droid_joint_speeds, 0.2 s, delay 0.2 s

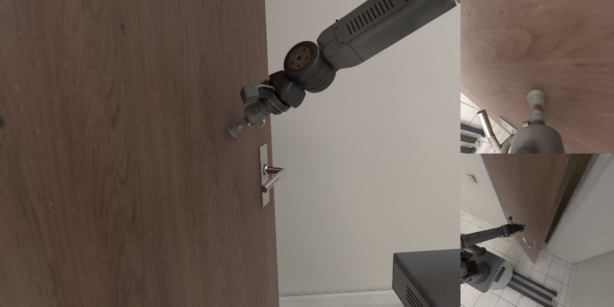R joints -57 1 8 119 36 9 55, 261 478 1143, 24 76 -60, 27 55 79, 40. Torso joints 484. Camera -505 468 1306, 97 2 -26, 0 -100 -7

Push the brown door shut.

[-0.33, 0.50, -0.30, -0.63, -0.35, 0.03, 0.35, 0.00, 0.000]
